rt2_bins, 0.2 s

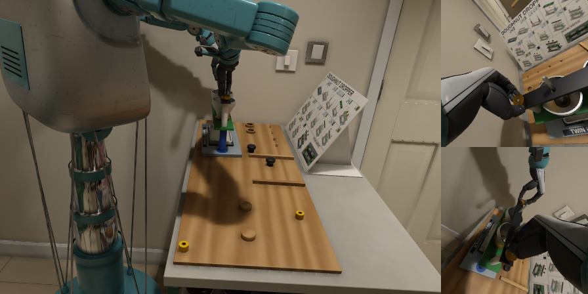R 391 -184 229, 0 1 -100, 81 58 1, 0, tips 24 45 122, 18 52 124, 3 58 127. L 564 -16 227, 0 0 -100, -89 45 0, 21, tips 14 -26 124, 19 -64 126, 4 -60 126. Base. Camera -442 -932 532, 68 61 -41, 69 -72 7

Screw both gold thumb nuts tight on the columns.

0 128 130 129 129 128 129 255 128 128 128 128 128 128 128 128 128 128 128 128 128 128 128 241 128 128 128 128 128 128 128 128 128 128 128 128
